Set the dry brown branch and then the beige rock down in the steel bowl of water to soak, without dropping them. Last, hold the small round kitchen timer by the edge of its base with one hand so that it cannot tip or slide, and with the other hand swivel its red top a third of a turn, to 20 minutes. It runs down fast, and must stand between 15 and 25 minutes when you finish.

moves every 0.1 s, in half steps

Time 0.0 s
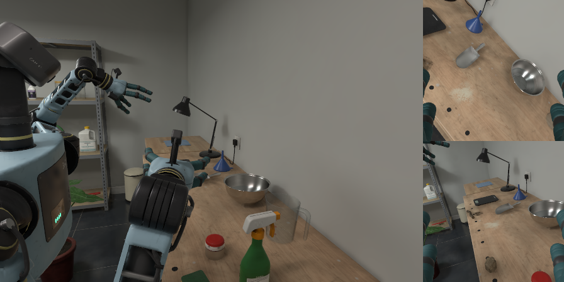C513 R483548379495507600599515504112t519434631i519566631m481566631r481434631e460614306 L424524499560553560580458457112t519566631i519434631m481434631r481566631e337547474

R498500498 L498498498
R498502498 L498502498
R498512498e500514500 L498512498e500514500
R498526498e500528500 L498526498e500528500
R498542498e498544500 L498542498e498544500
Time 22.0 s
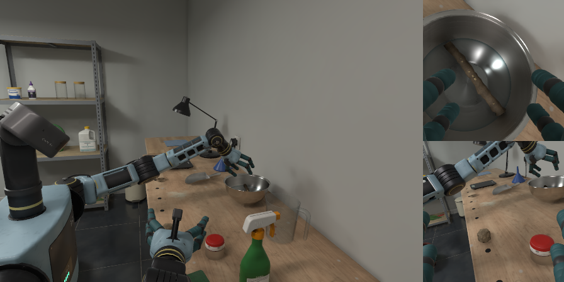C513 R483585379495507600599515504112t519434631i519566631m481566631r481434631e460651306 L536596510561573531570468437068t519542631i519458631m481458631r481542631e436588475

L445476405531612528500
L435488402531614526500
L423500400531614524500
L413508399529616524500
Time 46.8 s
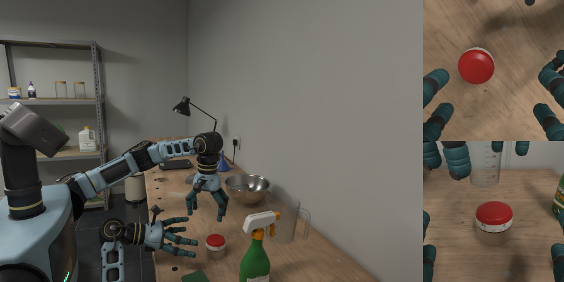C513 R485618416593521531531499405112t519434631i519567630m481566631r481434631e451652340 L499601424501600500406501533080t519548631i519452631m481452631r481548631e439570465

hold
hold
hold
hold
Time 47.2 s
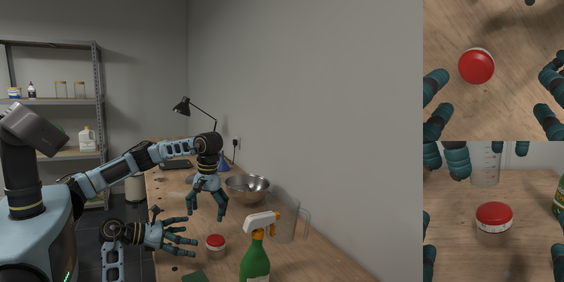C513 R485618416593521531531499405112t519434631i519567630m481566631r481434631e451652340 L499601424501600500406501533080t519548631i519452631m481452631r481548631e439570465

hold
hold
hold
hold
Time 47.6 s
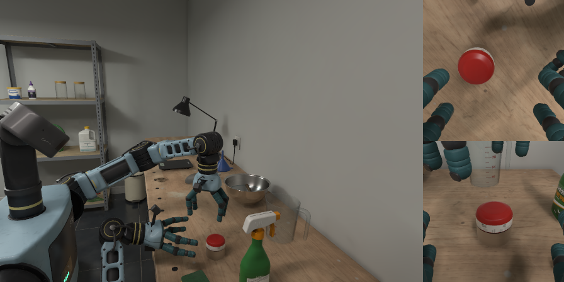C513 R485618416593521531531499405112t519434631i519567630m481566631r481434631e451652340 L499601424501600500406501533080t519548631i519452631m481452631r481548631e439570465

hold
hold
hold
hold
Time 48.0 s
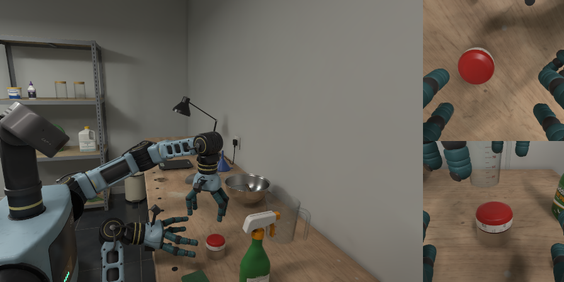C513 R485618416593521531531499405112t519434631i519567630m481566631r481434631e451652340 L499601424501600500406501533080t519548631i519452631m481452631r481548631e439570465

hold
hold
hold
hold
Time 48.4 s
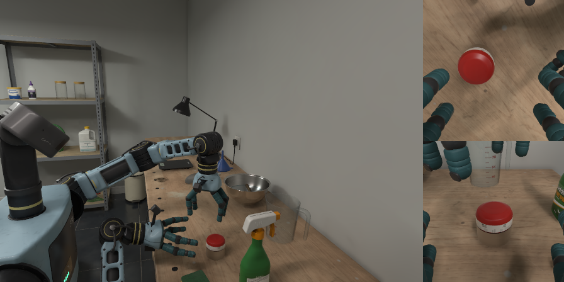C513 R485618416593521531531499405112t519434631i519567630m481566631r481434631e451652340 L499601424501600500406501533080t519548631i519452631m481452631r481548631e439570465

done
